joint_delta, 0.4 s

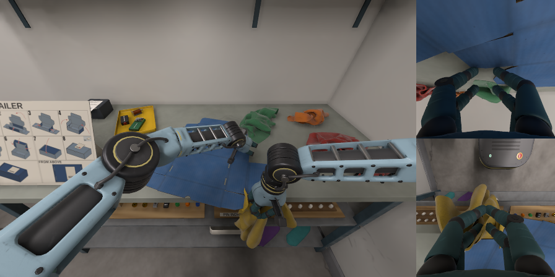R joints 113 50 -122 129 -88 70 164, 365 -162 846, 1 0 -100, -1 100 0, 0, tips 19 -4 132, 19 6 133, -19 6 133, -19 -12 132. L joints 92 -14 -118 45 -90 33 124, 641 -163 849, 53 -40 -75, 58 81 -2, 24, tips 18 20 132, 19 -20 132, -19 -20 132, -19 20 131. Torso joints 620. Base. Camera 138 0 1329, 76 0 -65, 0 -100 0

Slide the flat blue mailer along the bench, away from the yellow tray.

R501501500504504503499500t500513494i500478489m500478488r500520491 L489488490481492497502502t500500500i500498501m500499499r500500500 B488500500
